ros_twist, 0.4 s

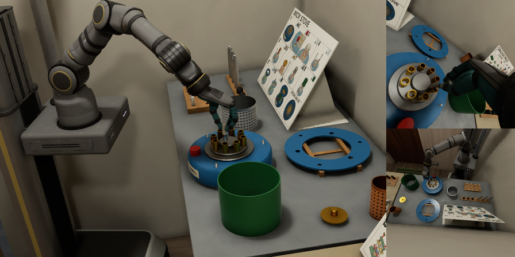R 566 -268 151, 0 0 -100, 99 -17 0, 3, tips 13 30 104, 20 45 105, 5 48 105. Base. Camera 693 -1377 734, -16 87 -46, 99 13 -10

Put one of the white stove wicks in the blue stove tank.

twist: {linear: {x: -0.005, y: 0.001, z: -0.019}, angular: {x: 0.00, y: 0.00, z: 0.00}}
gripper: {position: 0.000}
thumb: {thumb_x: -0.002, thumb_y: -0.001, thumb_z: 0.000}
index: {index_x: 0.000, index_y: 0.000, index_z: 0.000}
middle: {middle_x: 0.001, middle_y: -0.003, middle_z: -0.002}
cmd_vel: {linear: {x: 0.000, y: 0.000}, angular: {z: 0.000}}
